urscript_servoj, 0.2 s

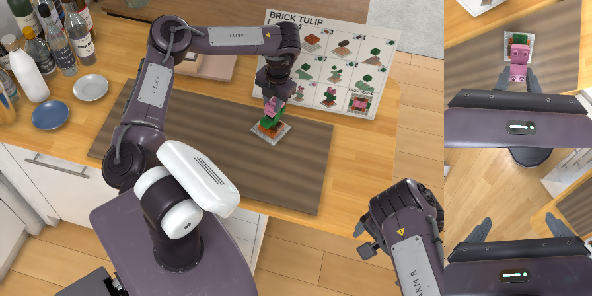R joints -23 146 46 119 -66 46 163, 408 -175 323, 0 0 -100, 0 100 0, 110. L joints 113 45 -125 77 -76 20 -45, 558 350 159, 0 0 -100, 27 -96 0, 31. Torso joints 830. Base. Camera -20 -232 1176, 30 45 -84, 83 -56 0
servoj([-0.3988, 2.5468, 0.7991, 2.0749, -1.1546, 0.7962, 2.8456]) # right
rq_move(0) # right
servoj([1.9807, 0.7895, -2.1856, 1.3492, -1.3228, 0.3450, -0.7791]) # left
rq_move(184) # left
set_torso([0.830])
set_base([0.000, 0.000, 0.0000])

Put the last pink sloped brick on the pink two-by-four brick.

servoj([-0.4001, 2.5483, 0.7988, 2.0727, -1.1543, 0.7964, 2.8448]) # right
servoj([1.9735, 0.7855, -2.1867, 1.3397, -1.3180, 0.3464, -0.7832]) # left
rq_move(209) # left
set_base([0.000, 0.000, -0.0003])
